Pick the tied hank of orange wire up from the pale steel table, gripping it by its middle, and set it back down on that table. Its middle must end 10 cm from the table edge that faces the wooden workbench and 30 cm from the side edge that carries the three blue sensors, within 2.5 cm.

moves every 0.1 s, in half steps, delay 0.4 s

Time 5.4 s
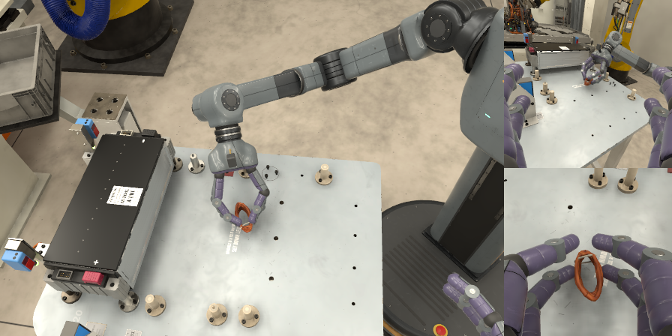C554 R482705366512567427401500483009t522484673i522511672m478525675r478475675e544705480 L552662288428507570569488572151t522588676i522412676m478412676r478588676e676712291

Rt500492503i500511504m500494498r500506498
Rt500489504i500515505m500499500r500501500
Rt500498501i500504502m500490497r500510497
R504498498t500508497i500490496m500481494r500519494
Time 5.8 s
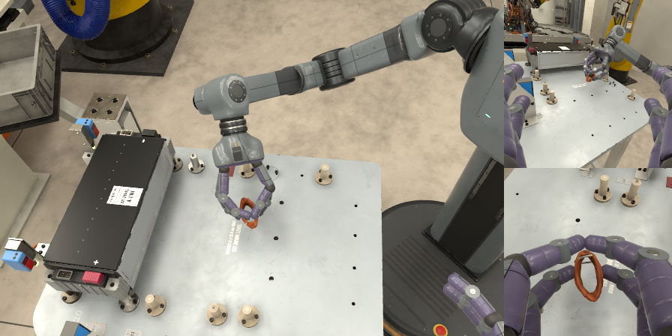C554 R484702364512567427401500483000t522488671i522505669m478524675r478475675e544705480 L552662288428507570569488572151t522588676i522412676m478412676r478588676e676712291

R514496493t500511496i500485494m500479493r500521493
R527492485500502500500m500480493
R545488476500504500500t500502499i500496499r500520493
R562486465500506500500t500497501i500504502m500487496r500514496
